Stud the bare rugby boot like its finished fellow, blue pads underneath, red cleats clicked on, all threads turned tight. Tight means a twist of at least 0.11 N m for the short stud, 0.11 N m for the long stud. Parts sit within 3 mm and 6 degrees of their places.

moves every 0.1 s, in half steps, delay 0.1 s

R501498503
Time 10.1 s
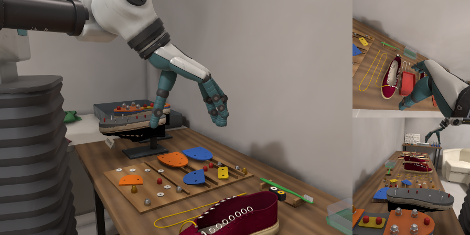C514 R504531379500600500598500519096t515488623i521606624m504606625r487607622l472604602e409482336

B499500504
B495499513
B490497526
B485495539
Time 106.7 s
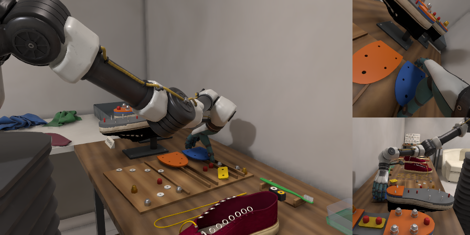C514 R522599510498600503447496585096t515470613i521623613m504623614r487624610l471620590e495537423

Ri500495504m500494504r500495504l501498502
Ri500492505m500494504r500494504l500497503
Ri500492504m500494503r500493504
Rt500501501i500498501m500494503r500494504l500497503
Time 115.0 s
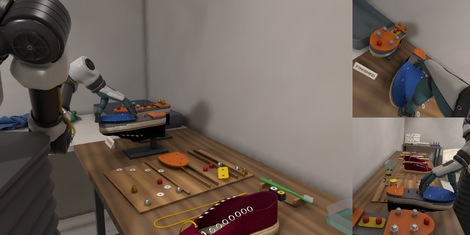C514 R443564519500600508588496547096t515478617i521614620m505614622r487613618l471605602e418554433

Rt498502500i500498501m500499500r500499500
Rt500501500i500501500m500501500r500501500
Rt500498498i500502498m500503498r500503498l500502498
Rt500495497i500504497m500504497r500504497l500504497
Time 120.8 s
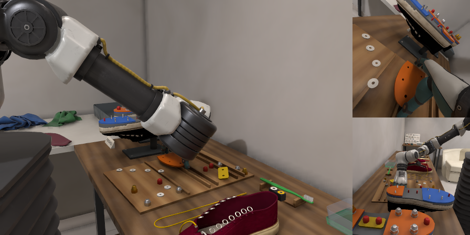C514 R499598496498600503447497585096t515471613i521623614m504623615r487623611l471618592e505541396

Rt500502502i500493505m500495504r500496503l500495505
Rt500502501i500491505m500494503r500496503l500495504
Rt500502501i501491504m500494503r500496503l500495504
Rt500503502i501497501m500495503r500496503
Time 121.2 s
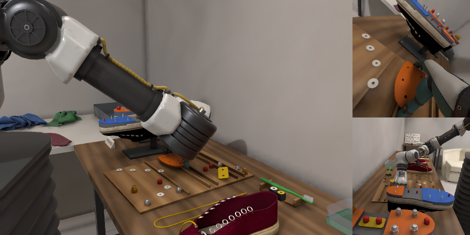C514 R499598496498600503447496585096t515474615i520615619m504616619r488618614l471611597e505541396

Rt500504503m500498502r500496503l501496503
Ri500497501m499501499r500492505
Rt500504501i500493503m499499499
Ri500492504m499498500r500499500
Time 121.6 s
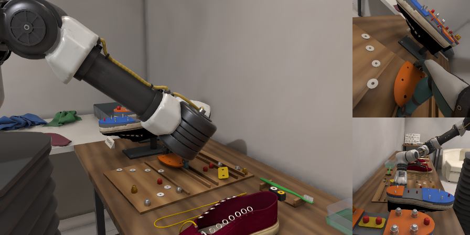C514 R499598496498600503447497585096t515477617i520615619m504615620r487613619l472607601e505541396

Rt499504501i501491504m500496502r500498500l500498501
hold
R499494497r500499500
R499492497
R499488497
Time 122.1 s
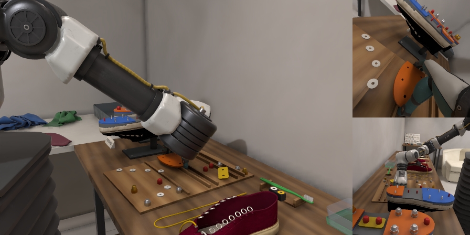C514 R499598496498600503447496585096t515478618i520614620m505614621r487614618l472604602e505540396

R498484499
R496474499501502498500
R494462500501506498500
R487444502499518497500t498501500r501499500
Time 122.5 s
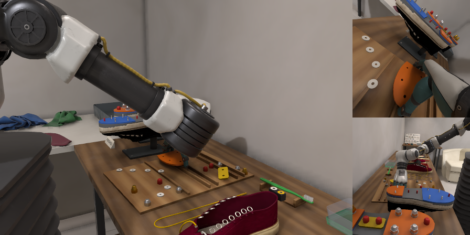C514 R499595496499600503448497585096t515478618i521614620m505614621r487614618l472604602e507538395

R472426507495536496500
R455414507496550494500
R443414505498560495500
R438416501503564499500
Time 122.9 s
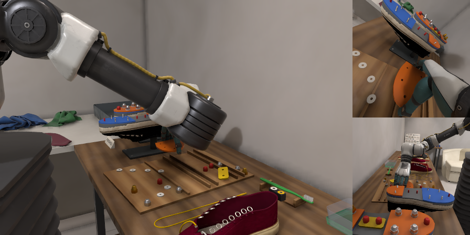C514 R493580497502600500472500596096t515478617i521614620m505614621r488614617l472604602e508537394

R440418502510568502500
R443422505512568502500
R443432509511562504500
R439438516511556506500
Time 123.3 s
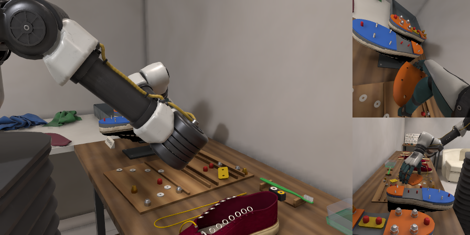C514 R482565498502600506518494598096t515478617i521614620m505614621r488614617l472604602e489555402

R434454523505550508500t500501500i499492503
R430466530500546511500
R425476537496546511500
R419480547493548508500
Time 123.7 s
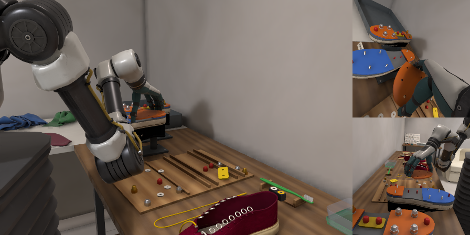C514 R469556503498600510552493585096t516478617i521614620m505614621r488614617l472604602e452564421

R411484557489550502500
R406488560488548498500
R412494555489546496500
R431506543492540497500
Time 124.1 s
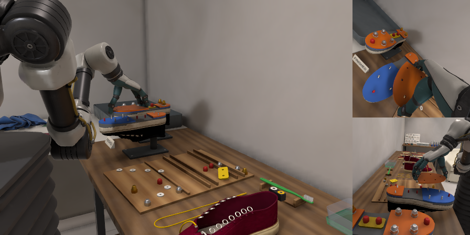C514 R452554514498600503578499562096t516478617i521614620m505614621r488614617l472604602e424553436

R453516530494530498500
R474528514498518499500
R490528503501508498500
R497520497
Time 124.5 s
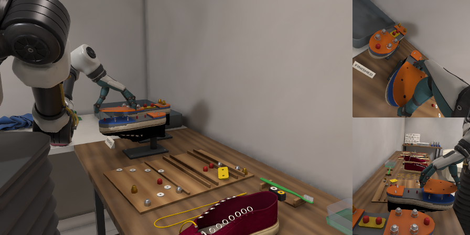C514 R443558519500600500589500546096t516478617i521614620m505614621r488614617l472604602e418550438

R499504497500500500500
hold
Rt498502501m500498500r499498501
hold
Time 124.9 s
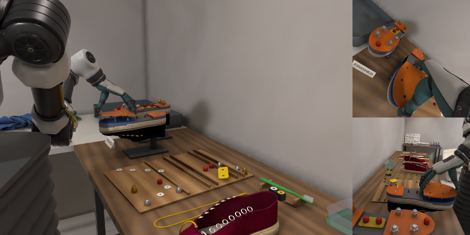C514 R443560519500600500589500546096t516478617i521614620m505614621r488614617l472604602e418550438

hold
hold
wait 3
R499500497506498500500
R501504496513496500500
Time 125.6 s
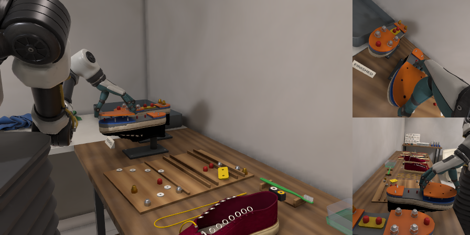C514 R443560519500600500589500546096t515478617i520613620m505613621r487613618l472604602e418551437

R501504496511498500500
R499502497
R498500499
R496502499
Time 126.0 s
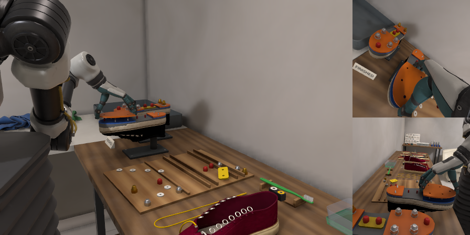C514 R444561519500600506588497547096t515478617i520613620m505613621r487613618l472604602e418553435

hold
R495498496
R498496495
hold
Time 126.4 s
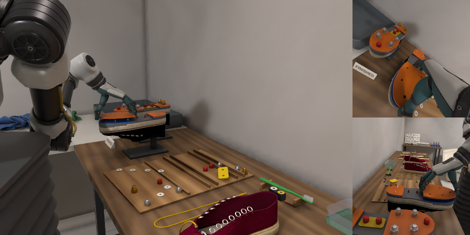C514 R443562519500600506588497547096t515478617i520613620m505613621r487613618l472604602e418553434

R501498496
hold
R503498499
R499496502
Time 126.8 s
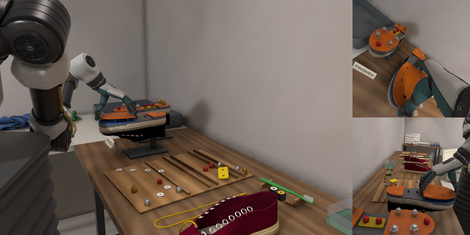C514 R444562519500600506588497547096t515478617i520613620m505613621r487613618l472604602e419553434

R497498501
R496498501
hold
R497498497
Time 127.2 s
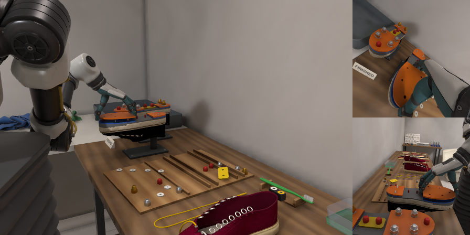C514 R444563520500600506588497547096t514478617i520613620m504613621r487613618l472604602e419553434

hold
hold
hold
R499502497
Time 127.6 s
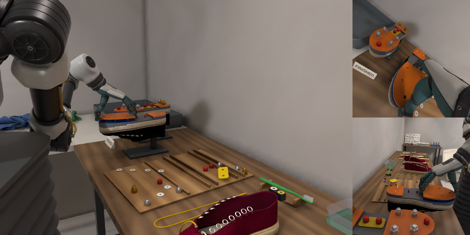C514 R444563519500600506588497547096t514478617i520613620m504613621r487613618l472604602e418553434

R499506497
R499506497
hold
Rt501502500r501499501
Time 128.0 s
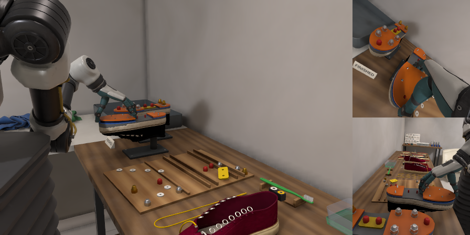C514 R444564519500600506588497547096t514478617i520613620m504613621r487613618l472604602e419554434

hold
hold
Rt500501501i500496502m500499501r500499500
Rt499500500i500499500m500499500r499500500
Rt497498499i500502499m500502499r500502498l500502499
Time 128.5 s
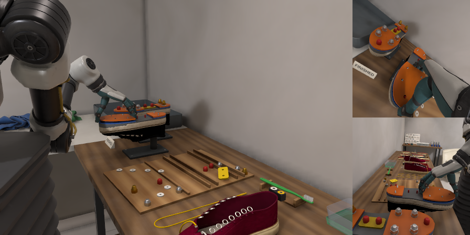C514 R444564519500600506588497547096t515478617i520614620m504614621r488613618l472604602e419554434

Rt500496497i500504497m500504496r500504497l500505497
Rt500495497i500504497m500505496r500505496l500505497
Rt501497498i500505496r500505497l500506495
Rt501500500m500503499l500508494
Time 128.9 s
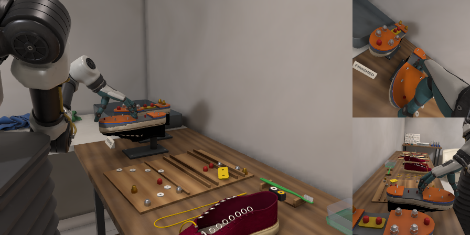C514 R444564519500600506588497547096t515473614i520618617m504618617r487618615l472609599e419554434

Ri500502499r500502499
Rl499506495
Ri501499500
R497494497
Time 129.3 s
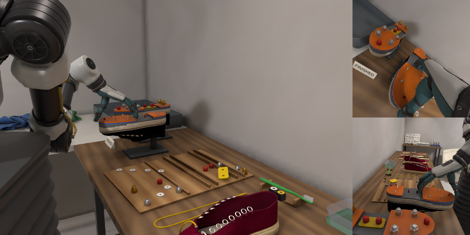C514 R444564519500600506588497547096t515474615i520621615m504620617r487621613l472616594e419554434

R497490497
R499486497
R499480497
R499476497
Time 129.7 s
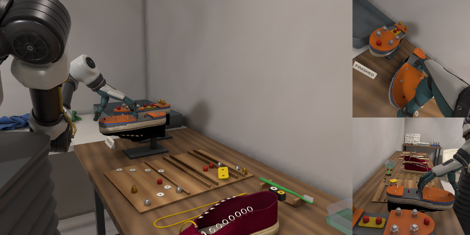C514 R444563519500600506588497547096t515474615i521620615m504620617r487621613l472617593e418553434

R498474499
R498478499
hold
hold
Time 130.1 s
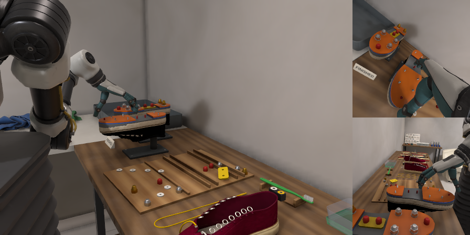C514 R444559519500600506588497547096t515474615i521620615m504620617r487621613l472617593e418552436

hold
R499494497
R499484497e502490501
R499468497e503472499
R499452497e503454499
